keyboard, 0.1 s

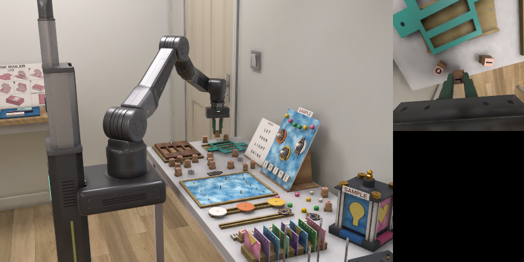R 98 606 2053, 0 100 0, -99 0 -14, 19. Base. Camera 653, 0 28 96, 100 1 0

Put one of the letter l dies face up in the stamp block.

> a4 r11 s5 x19
